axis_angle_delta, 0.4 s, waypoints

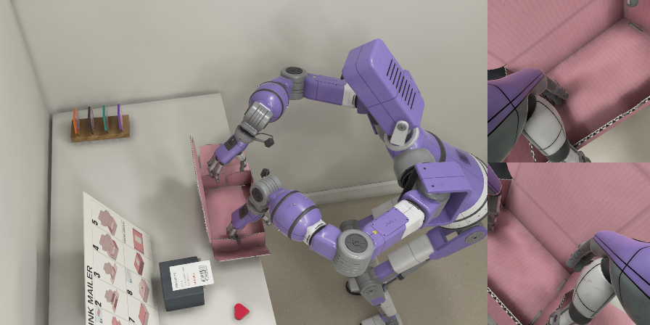R 609 -89 83, -1 0 -100, 96 29 -1, 71, tips 15 4 124, 21 90 125, 4 90 125, -12 90 121. L 567 95 37, -34 -5 -94, -94 5 34, 93, tips 15 5 124, 21 -103 125, 4 -104 126, -13 -104 121. Base. Camera 770 1112 1559, -11 -64 -76, -99 16 1

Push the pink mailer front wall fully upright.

right position: 0.0 0.2 -1.2; rotation: -0.22 0.74 0.63 3.7; gripper: 7.5; thumb: 0.2 -0.3 0.0; index: 0.0 0.0 0.0; middle: 0.0 0.0 0.0; ring: 0.0 0.3 0.0
left position: -0.3 0.1 -1.0; rotation: -0.01 1.00 0.00 2.2; gripper: 9.5; thumb: 0.0 0.0 0.0; middle: 0.0 -0.3 0.1; ring: 0.0 0.0 0.0
base: 0.0 0.0 0.0
